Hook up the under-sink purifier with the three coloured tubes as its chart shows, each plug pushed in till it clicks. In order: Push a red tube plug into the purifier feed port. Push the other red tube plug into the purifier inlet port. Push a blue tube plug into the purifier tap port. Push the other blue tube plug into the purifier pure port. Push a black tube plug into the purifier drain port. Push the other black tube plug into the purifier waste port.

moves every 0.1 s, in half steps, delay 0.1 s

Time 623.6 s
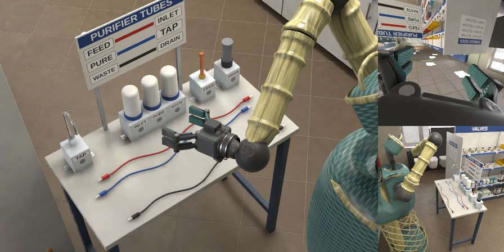C550 R479782490417511555444475421112e582726553

hold
B500500505
B499500517
B498500532
R498500496 B497500546
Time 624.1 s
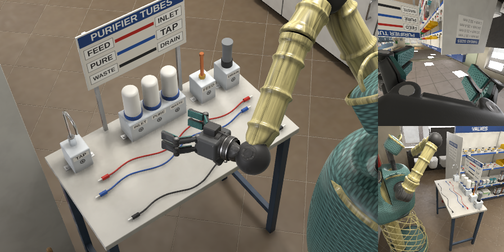C550 R478782483415511551448474418112e577726551

R499500494 B496500557
B496500565
B496500568
B496500567
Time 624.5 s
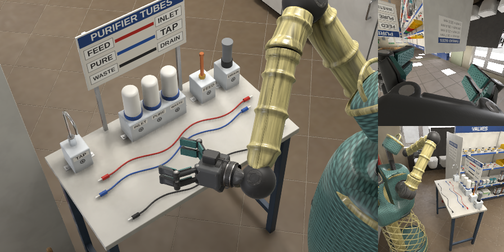C550 R476782453407511534464474410112e560726539

B496500562
B497500553
B498500541
B498500526
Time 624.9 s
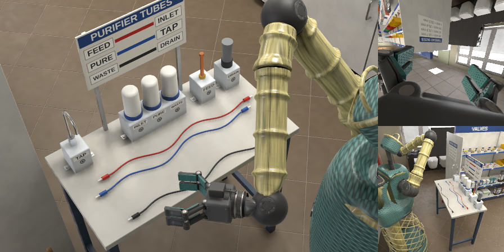C550 R478782428402511518480475405112e547726527

R500500504
hold
hold
hold
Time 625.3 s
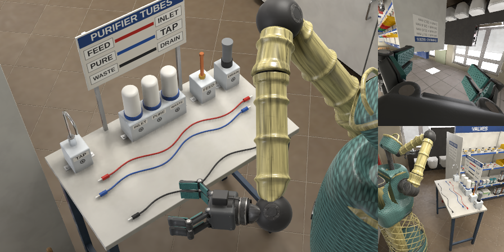C550 R479782426402511516481474405112e546726526

hold
R500500500
hold
hold
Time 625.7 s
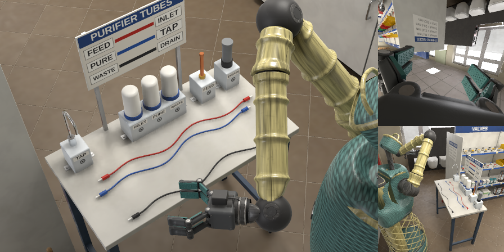C550 R479783426402511516481474405112e546726526

hold
hold
R500500500
R495504506502500498500
R491510513506500497500
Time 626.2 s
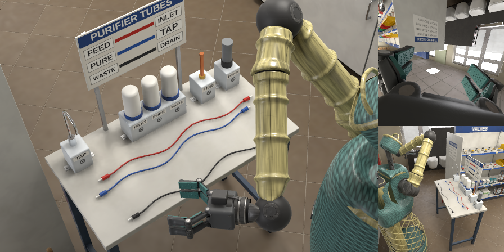C550 R478783427402512516481475405112e546726526

R484516520511502495500e505498507
R479524528515502494500e507496507
R474530537517500492500e507496513
R469534549521502490500e508496519
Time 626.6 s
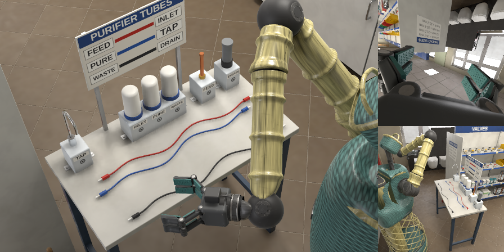C550 R474788433403514519479486403112e548726529

R466542559524502486500e510498521
R463548568526502485500e511498525
R461552580530502483500e513496528
R460558590530502479500e515496530
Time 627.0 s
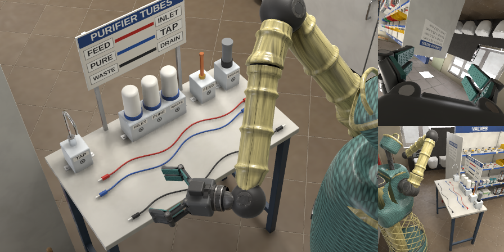C550 R466797446405519523478506403112e549725532

R461562602531502477500e517498534
R466566613533502473500e518498536
R473570624533502471500e520496536
R478574634533500469500e524496539
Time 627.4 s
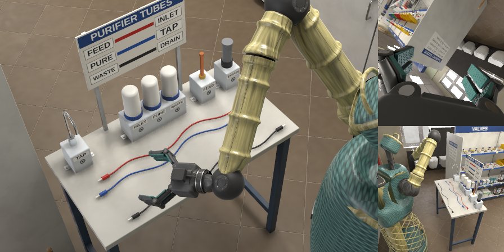C550 R457813473410531531481537409112e554724542

R485578641534500465500e526498541
R496580648532500463500e526500541
R508582656528500463500e530498543
R519582659526498461500e530498543
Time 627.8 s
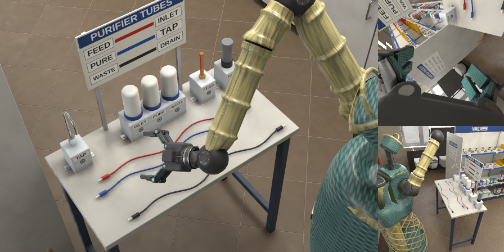C550 R455832507420545540495562422112e560724551

R531582660525498458500e531500546
R543582659521498458500e534502544
R554582657516496460500e536502544
R564578652510496461500e536502542
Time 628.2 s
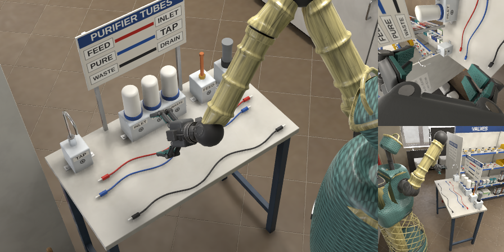C550 R464850543434560546519572433112e567725562

R571574644506498464500e534502540
R576570639503500468500e534504538
R580566633499500472500e534504536
R583562626497502474500e535504534
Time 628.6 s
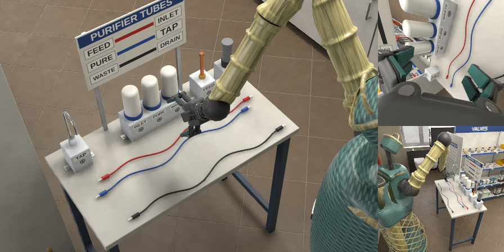C550 R480866574450573546538567436112e575726572

R586558618494504477500e533506534
R589554608494504481500e531506529
R590550596492502483500e529504527
R591548586492504483500e528506525
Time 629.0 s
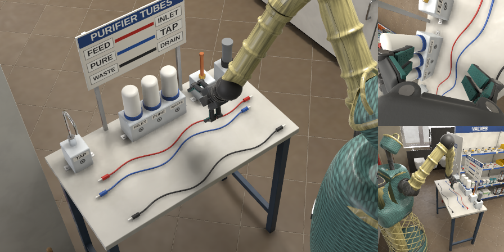C550 R500879599462582542546557432112e583728580

R590544576492504485500e526506523
R588542566491502487500e524506521
R584536557491502487500e522506518
R579532549491502489500e519506514
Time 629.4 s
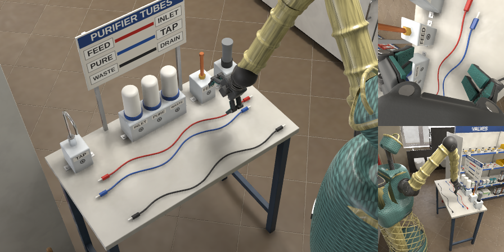C550 R518888613470588537550548428112e589730585

R572528540493502491500
R565526531495502493500
R556522524495502493500
R548518519495502493500
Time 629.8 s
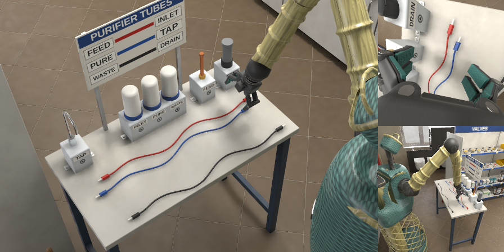C550 R535895622476592532552540425112e595732590

R537512514494502495500
R527508509
R517506506498500498500
R510504503
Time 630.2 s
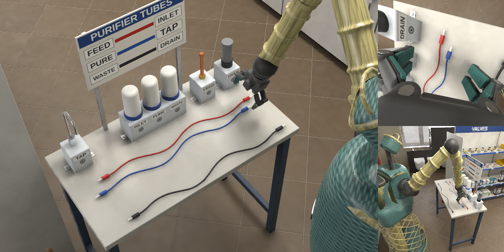C550 R542897625478593529553536423112e596732591

R500500500
hold
hold
hold
